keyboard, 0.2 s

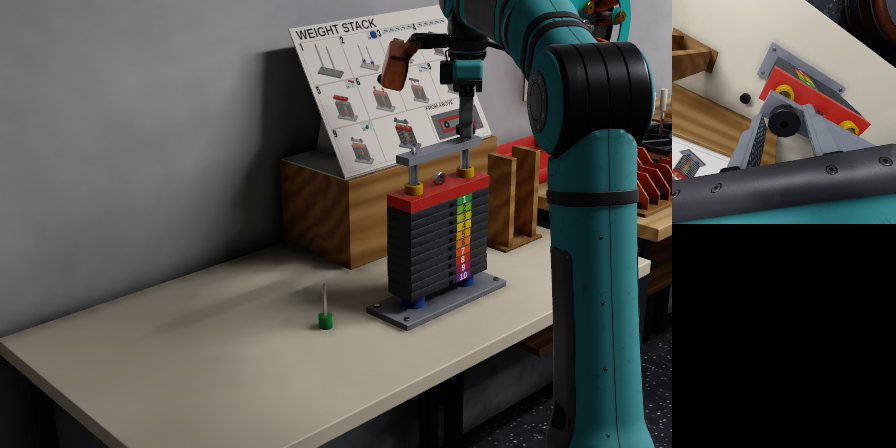R 211 416 1554, 0 100 0, -10 0 -100, 43. Camera 719, -1 35 94, 100 3 0

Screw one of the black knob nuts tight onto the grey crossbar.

> q24
